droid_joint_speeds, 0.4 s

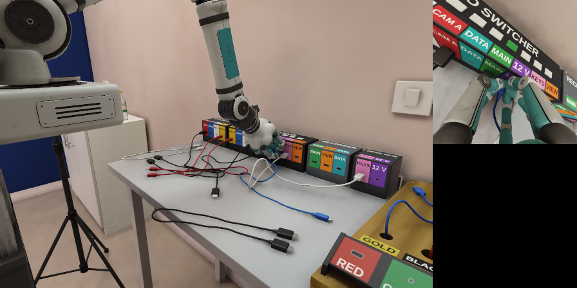R joints 12 51 115 -12 -35 112, 676 -94 64, 75 -3 -66, -25 -94 -23, 10, tips 0 -9 144, 9 -1 144, 3 10 144, -8 18 147, -13 -9 146. Torso joints 807. Base. Camera -31 -608 350, 62 72 -29, 75 -66 -3

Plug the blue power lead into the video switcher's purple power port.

[0.00, -0.09, 0.08, -0.01, 0.01, 0.01, 0.76, 0.000, -0.038, 0.007, 0.049, -0.021, 0.006, 0.024, 0.024, 0.007, -0.020, 0.014, 0.001, -0.031, 0.001, 0.003, 0.000, 0.000, 0.000, 0.000]
